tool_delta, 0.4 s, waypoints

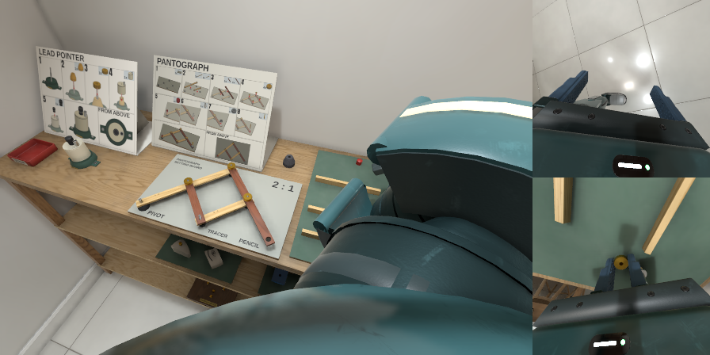R 355 564 444, 0 100 0, -27 0 96, 24. L -297 880 -157, -8 82 -56, -65 38 66, 110. Base. Head -48 46. Camera 1427, 0 72 69, 100 0 0

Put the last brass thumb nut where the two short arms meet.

R518508447500500494476 B500500500
